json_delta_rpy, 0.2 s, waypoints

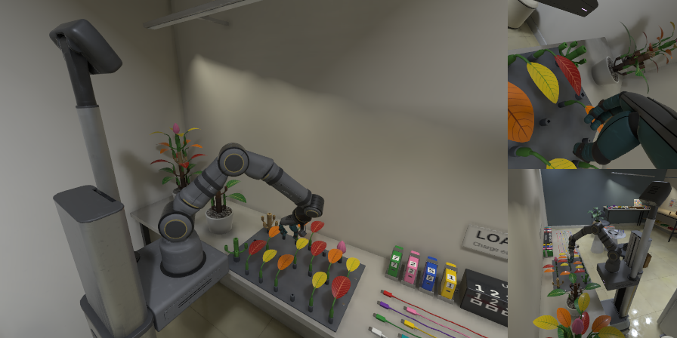R 416 -201 146, 29 2 -96, -1 100 1, 29, tips 13 19 104, 20 60 105, 5 61 105. Base. Camera -299 -597 715, 74 59 -34, 62 -78 -2

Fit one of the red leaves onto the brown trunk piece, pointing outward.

{"arm": {"position": {"x": -5.0, "y": -69.8, "z": -37.3}, "rotation": {"roll": -0.5, "pitch": -0.2, "yaw": 0.0}, "thumb": {"thumb_x": 0.1, "thumb_y": -0.3, "thumb_z": 0.1}, "index": {"index_x": 0.0, "index_y": -0.1, "index_z": 0.0}, "middle": {"middle_x": 0.0, "middle_y": -0.1, "middle_z": 0.0}}}
